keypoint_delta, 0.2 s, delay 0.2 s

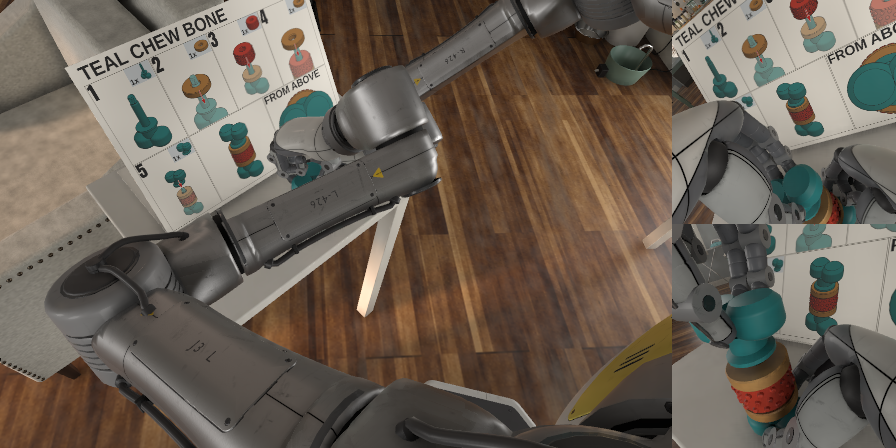R -13 672 455, -37 67 -65, -87 0 50, 16, tips 15 28 134, 17 72 135, 7 47 80, -11 44 71. L -17 561 452, 0 100 0, 91 0 -42, 26, tips 15 -28 134, 26 -70 135, 6 -70 135, -11 -47 60. Base. Camera 691, 5 84 54, 100 -6 0

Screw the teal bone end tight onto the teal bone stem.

R500500500495500502505500497t500505500i500493499m500500500r500500499 L500500500486500503516500497t500481495i499509497m500508497r500500500 B500500500
